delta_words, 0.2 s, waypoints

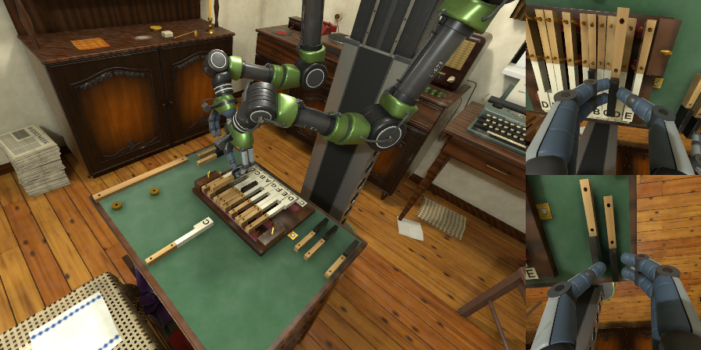R -89 557 823, -11 99 -11, -71 0 71, 21, tips 0 -19 145, 12 19 146, -12 18 146. L -14 528 614, 3 99 -10, -71 9 70, 6, tips 0 12 143, 12 -11 146, -12 -12 146. Base. Camera 1397, 7 66 75, 99 -11 0

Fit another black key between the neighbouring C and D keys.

R right 0 close 1t500500500i500500500m500500500 L down 2 tipaway 0 close 6t500475486i500524487m500523488 B500500500
